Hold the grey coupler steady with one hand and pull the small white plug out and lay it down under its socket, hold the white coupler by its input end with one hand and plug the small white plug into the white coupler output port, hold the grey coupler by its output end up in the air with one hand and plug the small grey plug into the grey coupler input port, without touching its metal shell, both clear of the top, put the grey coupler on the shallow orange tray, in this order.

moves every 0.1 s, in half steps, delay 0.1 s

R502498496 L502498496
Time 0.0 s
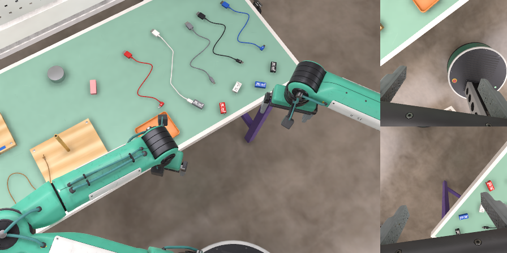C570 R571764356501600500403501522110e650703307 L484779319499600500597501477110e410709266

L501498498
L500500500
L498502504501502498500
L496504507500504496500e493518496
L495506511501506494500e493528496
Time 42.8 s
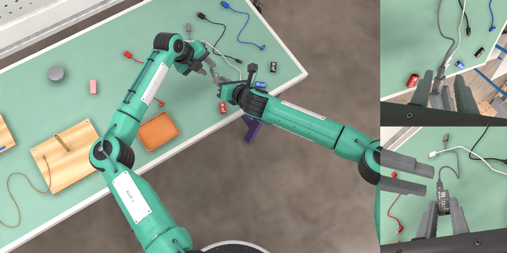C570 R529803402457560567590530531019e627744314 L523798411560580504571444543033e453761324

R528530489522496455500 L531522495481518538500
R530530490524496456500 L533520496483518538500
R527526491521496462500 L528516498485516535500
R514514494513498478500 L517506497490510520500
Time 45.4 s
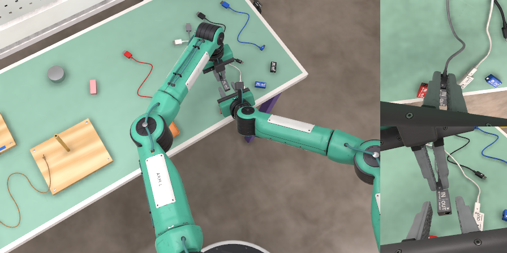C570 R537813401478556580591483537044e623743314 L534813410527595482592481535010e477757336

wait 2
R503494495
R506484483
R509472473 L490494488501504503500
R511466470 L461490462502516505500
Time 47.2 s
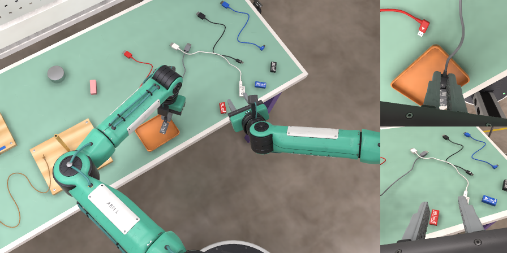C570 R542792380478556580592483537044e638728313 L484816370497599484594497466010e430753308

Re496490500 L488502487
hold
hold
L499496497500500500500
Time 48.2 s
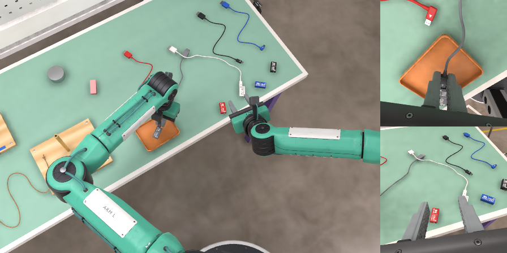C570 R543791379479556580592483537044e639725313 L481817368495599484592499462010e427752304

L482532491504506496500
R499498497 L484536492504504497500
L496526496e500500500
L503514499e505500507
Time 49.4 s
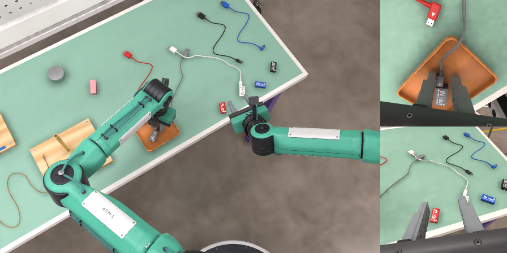C570 R543791379479556580592483537044e639725313 L478824367497599486591497459024e425752301

L501474498
L503448499500500500536
L502422501
L504406502
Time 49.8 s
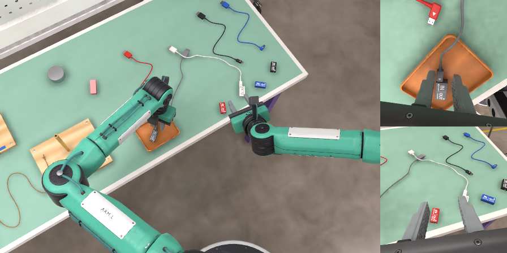C570 R543791379479556580592483537044e639725313 L478819367497599487591497459036e424751301

L505398503
L503404504
L502436501
hold
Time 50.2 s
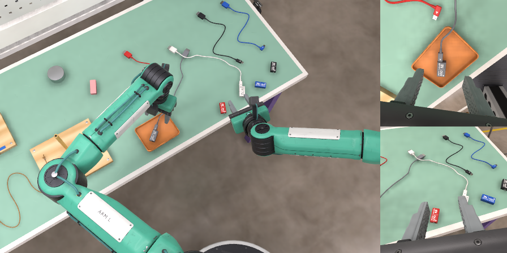C570 R543791379479556580592483537044e639725313 L479802368497599487591498459060e424746301

hold
hold
hold
hold
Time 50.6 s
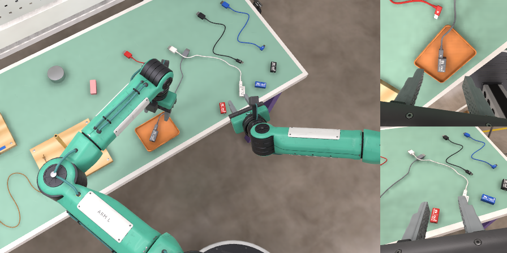C570 R543791379479556580592483537044e639725313 L479797368497599487591498459060e424746302

hold
hold
hold
hold
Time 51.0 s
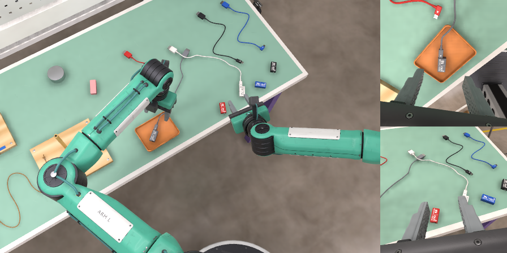C570 R543791379478556580592483537044e639725313 L479797368497599487591498459060e424746302

hold
hold
hold
hold
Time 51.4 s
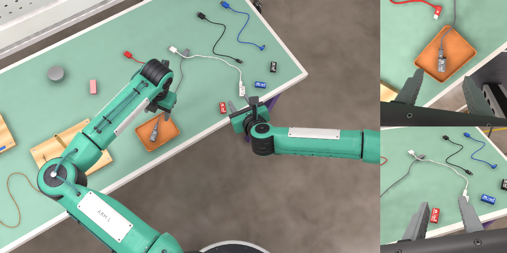C570 R543791379479556580592483537044e639725313 L479797368497599487591498459060e424746302

done
